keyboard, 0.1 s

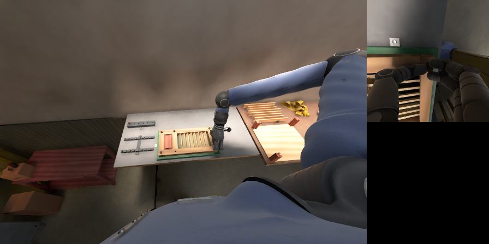R 218 770 410, 2 98 -22, 8 -22 -97, 1, tips 0 -13 158, 15 11 160, -15 9 160. Base. Head -15 50. Camera 839, 0 77 63, 100 0 0

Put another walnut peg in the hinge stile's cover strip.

> x1
